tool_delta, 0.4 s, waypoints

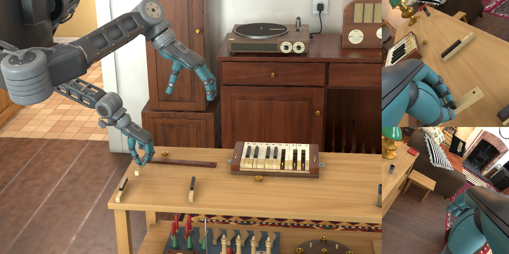R -22 554 1542, 0 100 0, 94 0 -34, 96, tips 15 -12 123, 21 106 124, 4 106 125, -13 107 122. L -209 957 1978, 0 100 -1, -97 1 23, 7, tips 15 -37 125, 24 -59 125, 7 -58 126, -10 -40 61. Base. Camera 1019, -2 39 92, 100 4 0

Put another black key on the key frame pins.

R500501500 L501500451500499500493t501487495i499505498m499507498r500499496 B501500500
